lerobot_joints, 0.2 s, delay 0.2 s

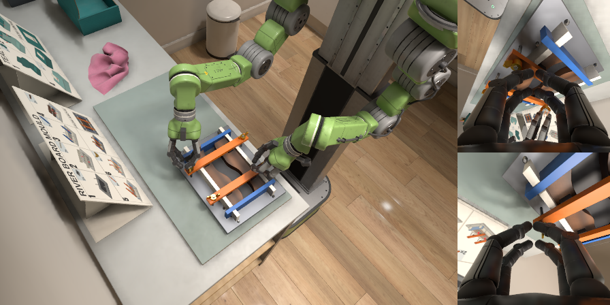R joints -7 -8 47 76 158 118 11, 551 -64 935, 28 34 -90, -78 63 0, 0, tips 19 -10 147, 18 7 145, -18 9 147, -18 -10 147. L joints -8 -40 44 115 155 123 10, 373 82 932, 27 -34 -90, 78 63 0, 1, tips 18 10 147, 18 -7 146, -18 -9 147, -18 9 147. Torso joints 749. Base. Camera 794 357 1789, -37 -37 -85, -78 62 7
{"right_j1.pos": -6.8, "right_j2.pos": -7.6, "right_j3.pos": 47.1, "right_j4.pos": 76.2, "right_j5.pos": 157.9, "right_j6.pos": 118.1, "right_j7.pos": 10.8, "right_grip.pos": 0, "right_thumb_x.pos": 18.5, "right_thumb_y.pos": -9.6, "right_thumb_z.pos": 146.6, "right_index_x.pos": 18.4, "right_index_y.pos": 6.5, "right_index_z.pos": 145.2, "right_middle_x.pos": -18.4, "right_middle_y.pos": 9.3, "right_middle_z.pos": 146.7, "right_ring_x.pos": -18.4, "right_ring_y.pos": -9.6, "right_ring_z.pos": 146.7, "left_j1.pos": -8.1, "left_j2.pos": -39.6, "left_j3.pos": 43.9, "left_j4.pos": 115.0, "left_j5.pos": 154.8, "left_j6.pos": 123.2, "left_j7.pos": 9.9, "left_grip.pos": 1, "left_thumb_x.pos": 18.4, "left_thumb_y.pos": 9.7, "left_thumb_z.pos": 146.6, "left_index_x.pos": 18.4, "left_index_y.pos": -7.5, "left_index_z.pos": 146.2, "left_middle_x.pos": -18.4, "left_middle_y.pos": -9.3, "left_middle_z.pos": 146.6, "left_ring_x.pos": -18.4, "left_ring_y.pos": 9.4, "left_ring_z.pos": 146.6, "t1.pos": 749.4, "forward.pos": 0.0, "left.pos": 0.0, "turn_left.pos": 0.0}

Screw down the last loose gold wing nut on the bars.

{"right_j1.pos": -6.9, "right_j2.pos": -7.7, "right_j3.pos": 47.1, "right_j4.pos": 76.2, "right_j5.pos": 157.7, "right_j6.pos": 118.3, "right_j7.pos": 10.6, "right_grip.pos": 2, "right_thumb_x.pos": 18.9, "right_thumb_y.pos": -10.0, "right_thumb_z.pos": 146.6, "right_index_x.pos": 18.4, "right_index_y.pos": 8.8, "right_index_z.pos": 146.5, "right_middle_x.pos": -18.4, "right_middle_y.pos": 9.5, "right_middle_z.pos": 146.1, "right_ring_x.pos": -18.4, "right_ring_y.pos": -9.9, "right_ring_z.pos": 146.8, "left_j1.pos": -8.3, "left_j2.pos": -39.4, "left_j3.pos": 43.7, "left_j4.pos": 114.9, "left_j5.pos": 155.0, "left_j6.pos": 122.9, "left_j7.pos": 10.4, "left_grip.pos": 3, "left_thumb_x.pos": 18.3, "left_thumb_y.pos": 9.8, "left_thumb_z.pos": 147.4, "left_index_x.pos": 18.4, "left_index_y.pos": -9.3, "left_index_z.pos": 147.1, "left_middle_x.pos": -18.4, "left_middle_y.pos": -9.5, "left_middle_z.pos": 146.8, "left_ring_x.pos": -18.4, "left_ring_y.pos": 9.8, "left_ring_z.pos": 146.2, "t1.pos": 749.3, "forward.pos": -0.2, "left.pos": -0.3, "turn_left.pos": 0.0}
